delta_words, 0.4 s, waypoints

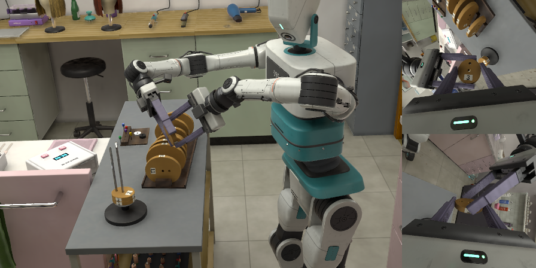R -129 726 1449, 44 58 -69, 4 -78 -63, 79. L -123 720 1459, -73 62 28, 41 73 -54, 70. Base. Camera 994, -2 45 89, 100 6 0

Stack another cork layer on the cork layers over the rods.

R right 0 tipaway 0 open 21 L right 0 tipaway 0 close 12 B500500500
